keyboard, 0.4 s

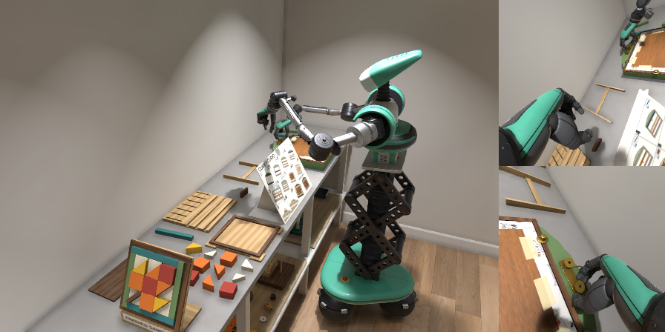R 210 1015 2520, 1 100 0, -99 1 -17, 26, tips 15 26 124, 24 67 125, 6 67 125, -10 40 64, -21 39 59. L 94 739 1970, 0 100 0, 52 0 -86, 20, tips 15 -22 124, 15 -71 125, 6 -43 74, -10 -41 66, -21 -39 60. Base. Camera 1089, 0 43 90, 100 0 0

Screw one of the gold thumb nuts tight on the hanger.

R> a1 q1 x6 thumb 0 4 -1 index 0 -1 -1 middle 0 -1 -1 L> x1
